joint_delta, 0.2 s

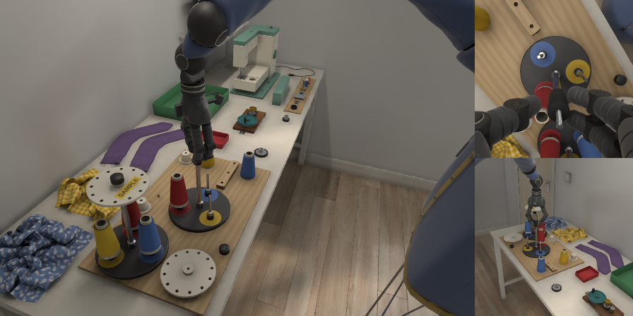R joints 126 1 -127 97 -50 31 29, 739 126 980, 0 0 -100, -91 41 0, 29, tips 0 -26 177, 15 25 178, -15 25 178. Torso joints 627. Base. Camera 223 684 1503, 45 -67 -58, -81 -58 4

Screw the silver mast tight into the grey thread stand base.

R524481464504553516249499t500500500i500501500m500499500 B500500500
